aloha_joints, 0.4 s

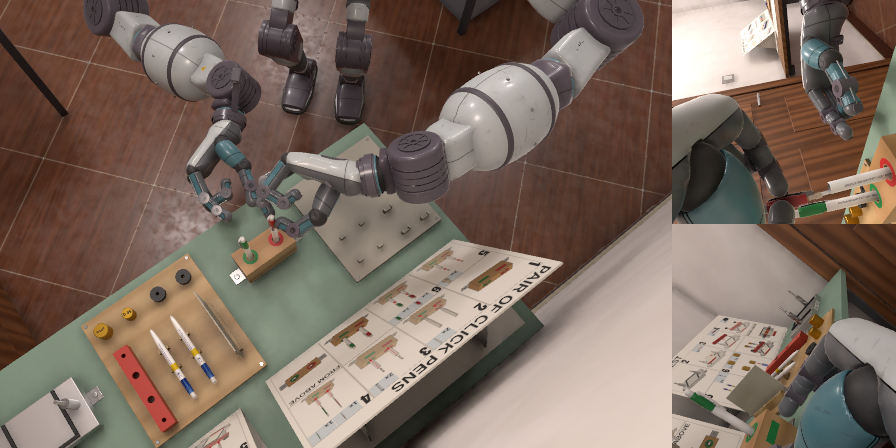R joints 65 30 -49 119 -30 -59 152, 797 -12 853, 74 67 -5, 67 -74 0, 17, tips 21 32 154, 23 84 155, 9 54 93. L joints 109 50 -69 96 133 -40 -126, 853 70 957, 73 -56 -40, 57 81 -9, 0, tips 24 -43 133, 27 -70 136, 9 -54 84. Torso joints 271. Base. Camera 1156 226 1838, -34 -5 -94, -17 99 0
[1.909, 0.874, -1.198, 1.676, 2.326, -0.705, -2.206, 0.00, 0.024, -0.043, 0.133, 0.027, -0.070, 0.136, 0.009, -0.054, 0.084, 1.131, 0.530, -0.851, 2.081, -0.519, -1.022, 2.654, 0.14, 0.021, 0.032, 0.154, 0.023, 0.084, 0.155, 0.009, 0.054, 0.093, 0.271, 0.000, 0.000, 0.000]

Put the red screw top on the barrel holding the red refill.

[1.897, 0.875, -1.193, 1.676, 2.325, -0.705, -2.214, 0.00, 0.025, -0.045, 0.132, 0.028, -0.066, 0.135, 0.009, -0.054, 0.084, 1.131, 0.530, -0.851, 2.081, -0.519, -1.022, 2.654, 0.14, 0.022, 0.032, 0.154, 0.022, 0.084, 0.155, 0.009, 0.055, 0.093, 0.271, 0.000, 0.000, 0.000]
